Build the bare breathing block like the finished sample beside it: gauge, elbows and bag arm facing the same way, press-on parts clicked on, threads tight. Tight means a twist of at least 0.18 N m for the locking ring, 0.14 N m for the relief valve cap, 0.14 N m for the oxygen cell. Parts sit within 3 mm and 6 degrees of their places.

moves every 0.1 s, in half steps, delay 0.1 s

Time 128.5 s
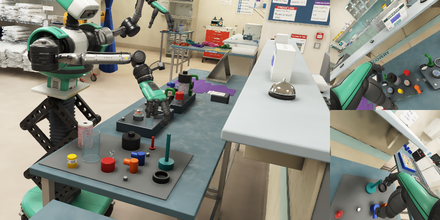C519 R502599507499600500570501428071t515504624i524590625m506590625r490540566l479539559e400551525 L496528688501600500402501521096t515512623i521394624m504394625r487393622l472396602e449537753

R523556407499492499500
R524568416500494497500
R519582433500494497500
R516588450499492499500
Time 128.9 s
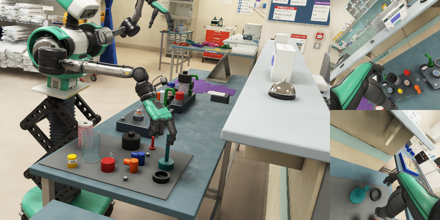C519 R507610488499600500573501432071t515504624i524590625m506590625r490540566l479539559e408557528 L496528688501600500402501521096t515512623i521394624m504394625r487393622l472396602e449537753

R510586468499494499500
R505574486499496499500
R501554496
R501534501499498499500
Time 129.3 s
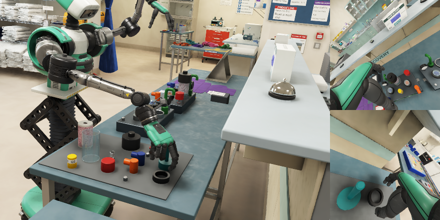C519 R508628482499600500576501435071t515504624i524590625m506590625r490540566l479539559e413563531 L497528688501600500402501521096t515512623i521394624m504394625r487393622l472396602e449537753

R500516500
R500506500
hold
hold
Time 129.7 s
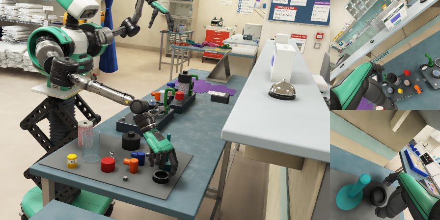C519 R508630482499600499576500436071t515504624i524590625m506590625r490540566l479539559e413565531 L497528688501600500402501521096t515512623i521394624m504394625r487393622l472396602e449537753

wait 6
R501498501
hold
hold
hold
R499516501e504500501
R499530501t500503500i500497500m500497500
